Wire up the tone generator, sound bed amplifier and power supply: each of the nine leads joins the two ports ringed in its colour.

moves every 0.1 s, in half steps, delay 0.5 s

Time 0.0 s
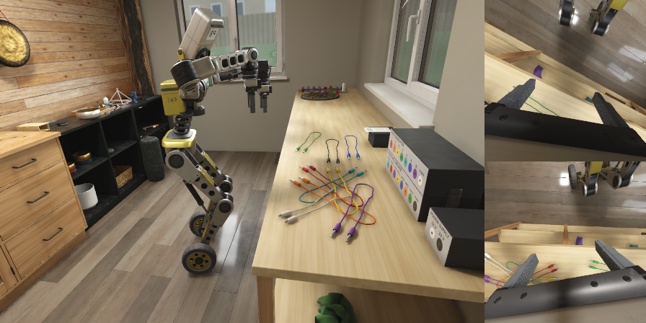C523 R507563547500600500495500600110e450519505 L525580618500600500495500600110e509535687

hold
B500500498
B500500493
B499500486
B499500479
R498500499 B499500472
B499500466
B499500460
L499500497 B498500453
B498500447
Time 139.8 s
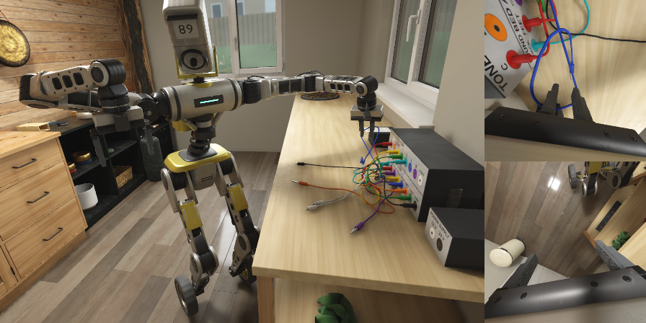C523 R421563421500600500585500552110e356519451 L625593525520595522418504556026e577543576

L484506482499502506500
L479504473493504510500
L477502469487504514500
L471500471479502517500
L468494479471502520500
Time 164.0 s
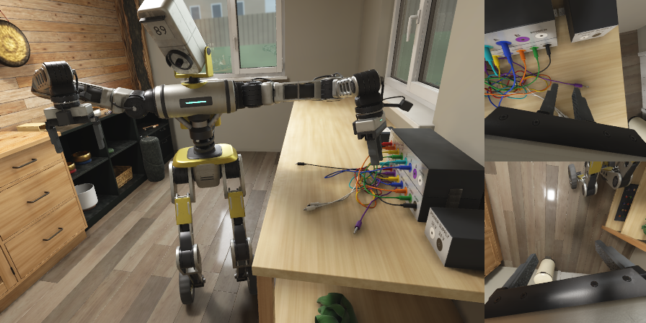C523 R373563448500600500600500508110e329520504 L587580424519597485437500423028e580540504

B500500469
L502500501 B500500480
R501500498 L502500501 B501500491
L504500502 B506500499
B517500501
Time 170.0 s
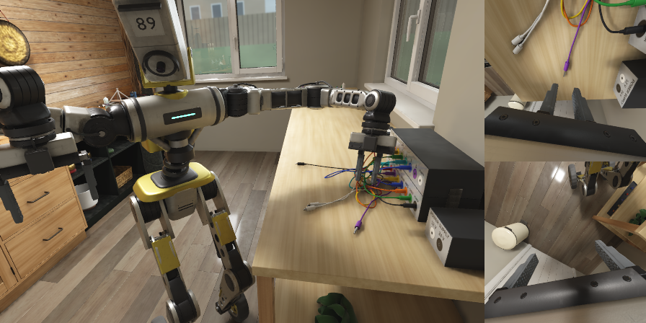C523 R411563361500600500583500555110e345520388 L580592422481594471584500445028e566546506

L497518497
L496534494
L493550490500502500500
L492560490
L491566487500502500500
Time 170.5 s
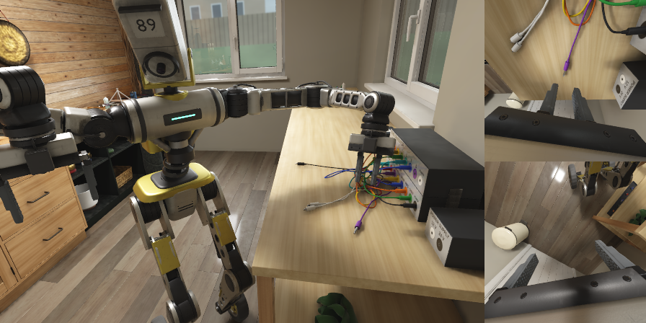C523 R411563361500600500583500555110e345520388 L580592422481594471584500445028e566545506

L492566488
L492564490501502498500
L493560490
L494550493498502499500
L497538497
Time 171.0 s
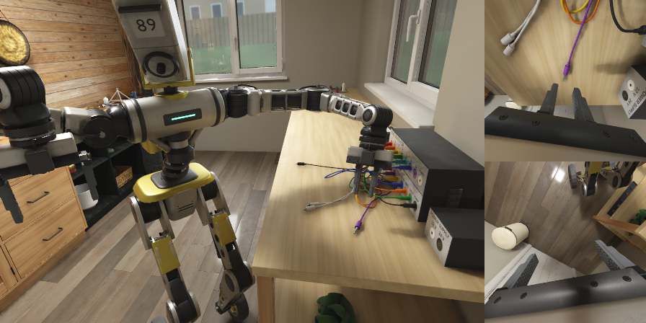C523 R411563361500600500583500555110e345520388 L579605420481594472583500444028e566550504

L500526500500500500500
L500518500
L500510500
hold
L500500500
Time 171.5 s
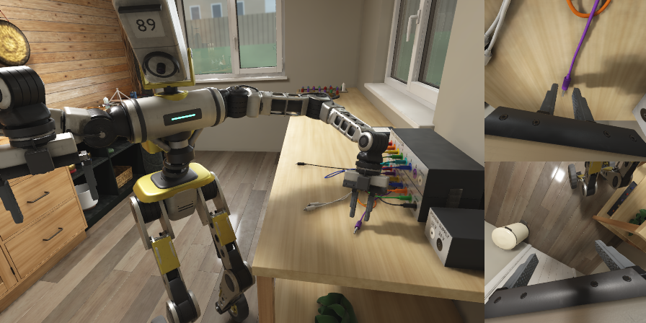C523 R411563361500600500583500555110e345520388 L577620417481594472582500443028e566555501

hold
L500500500500500500472
hold
hold
hold
L500498500
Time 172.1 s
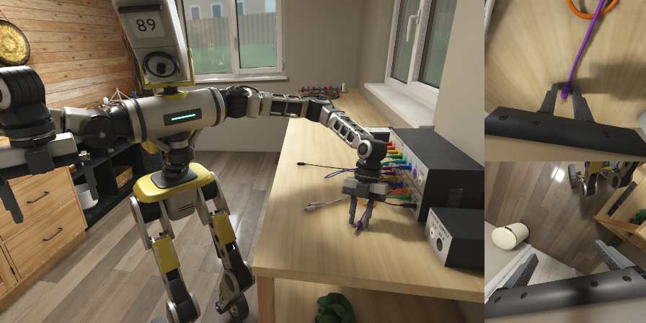C523 R411563361500600500583500555110e345520388 L577624418481594472582500443028e566556500

L500490500
L502476501
L502456501
L503440503
L502426505
L502418505e501468512
